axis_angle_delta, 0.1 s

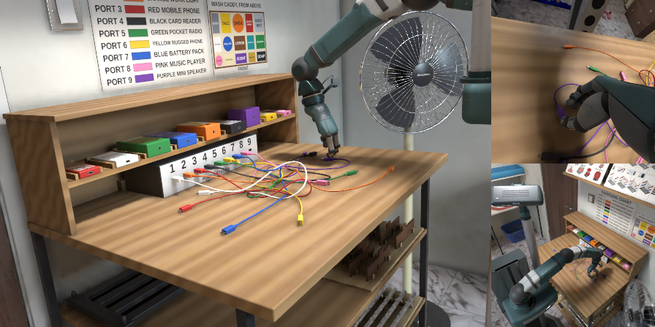R 94 598 822, 42 22 -88, -55 -71 -44, 26, tips 15 27 124, 24 67 126, 6 69 126. Base. Camera -1024 7 1117, 75 61 -25, 61 -79 -8

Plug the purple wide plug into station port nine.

position: 0.4 -0.4 1.0; rotation: 0.41 -0.16 -0.90 18.9; gripper: 1.8; thumb: 0.0 0.4 0.0; index: 0.0 -0.5 0.0; middle: 0.0 -0.6 -0.1
base: 0.0 0.0 0.0
